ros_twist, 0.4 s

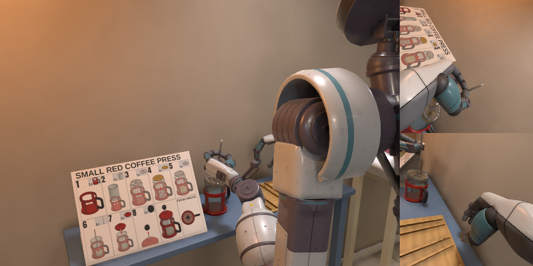R 782 -41 113, 3 32 -95, 55 79 28, 31, tips 21 32 153, 34 83 155, 9 84 154. L 634 221 239, 93 -34 13, -33 -94 -14, 0, tips 25 -49 133, 28 -68 135, 9 -56 79. Base. Camera -525 583 699, 93 -23 -29, -25 -97 -3

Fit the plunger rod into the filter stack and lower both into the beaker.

right_twist: {linear: {x: 0.000, y: 0.000, z: 0.000}, angular: {x: 0.00, y: 0.00, z: 0.00}}
right_gripper: {position: 0.031}
right_thumb: {thumb_x: 0.000, thumb_y: 0.000, thumb_z: 0.000}
right_index: {index_x: 0.000, index_y: 0.000, index_z: 0.000}
right_middle: {middle_x: 0.000, middle_y: 0.000, middle_z: 0.000}
left_twist: {linear: {x: -0.005, y: 0.042, z: -0.040}, angular: {x: -0.37, y: -0.04, z: 0.01}}
left_gripper: {position: 0.000}
left_thumb: {thumb_x: 0.000, thumb_y: 0.000, thumb_z: 0.000}
left_index: {index_x: 0.000, index_y: 0.000, index_z: 0.000}
left_middle: {middle_x: 0.000, middle_y: 0.000, middle_z: 0.000}
cmd_vel: {linear: {x: 0.000, y: 0.000}, angular: {z: 0.000}}
